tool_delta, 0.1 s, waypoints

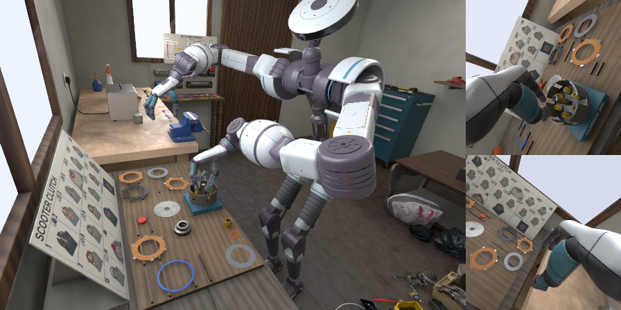R -290 361 1119, 0 100 -1, -85 0 -53, 86, tips 22 5 153, 30 111 155, 6 112 154. L -75 528 798, -7 91 -41, 100 8 2, 6, tips 21 -39 153, 24 -76 155, 9 -55 93. Base. Camera 647, 3 44 90, 100 -8 0

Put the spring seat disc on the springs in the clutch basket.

R500500501500500500499t500500500i500500500m500500500 L496499492500499498501t500500500i501502500m500500499 B500500500
